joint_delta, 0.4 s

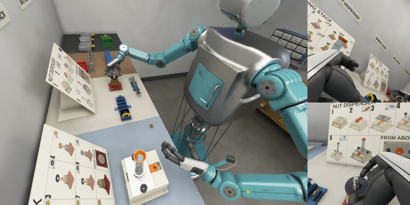R joints 33 30 20 64 69 -81 -12, 545 -393 84, 2 71 -70, 100 -1 2, 27, tips 17 17 107, 17 76 108, 6 44 65. L joints -1 68 -31 106 17 38 112, 394 223 155, 3 -100 -6, -98 -2 -21, 96, tips 15 12 123, 21 -106 124, 4 -106 125. Torso joints 347. Base. Camera 631 441 641, -32 -65 -69, -93 36 10

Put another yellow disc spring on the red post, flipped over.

R499499500498500502498485t500503499i501495499m500500500
